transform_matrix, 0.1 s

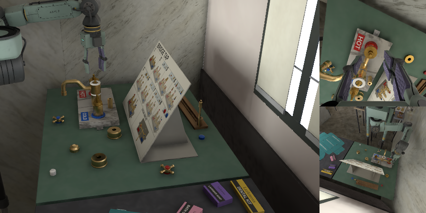R 518 299 899, 0 0 -100, 93 36 0, 53. Base. Camera 427 -1116 1456, 22 86 -46, 97 -24 2
matrix: -0.355 0.935 0.004 0.518 0.935 0.355 -0.001 0.299 -0.002 0.004 -1.000 0.899; gripper: 0.053
base: 0.000 0.000 0.000

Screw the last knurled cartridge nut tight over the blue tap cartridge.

matrix: -0.571 0.821 0.004 0.554 0.821 0.571 0.000 0.303 -0.002 0.004 -1.000 0.906
